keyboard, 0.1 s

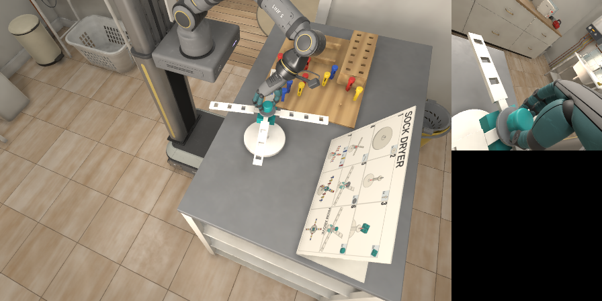R 79 672 534, 0 100 0, -96 0 -28, 25, tips 10 20 104, 18 58 106, 3 56 106. Base. Camera 1717, -6 87 49, 100 7 0

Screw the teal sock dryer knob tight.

> q5 z2 thumb 0 -1 0 index 0 1 0 middle 0 2 0
